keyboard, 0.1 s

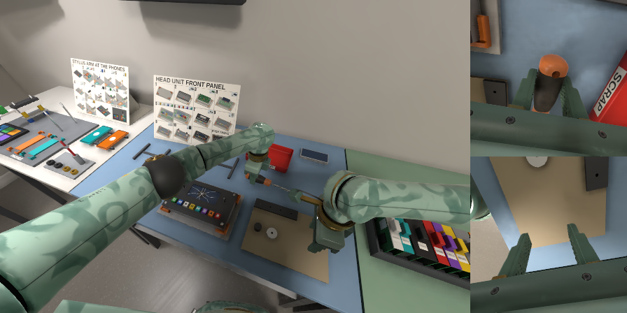R 209 472 156, 0 100 -1, 35 1 94, 52. L 75 527 392, 0 100 0, 42 0 91, 32. Base. Camera 569, 0 72 69, 100 0 0

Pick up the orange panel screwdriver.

L> a1 r16 w2 i1 e4 j1 x32
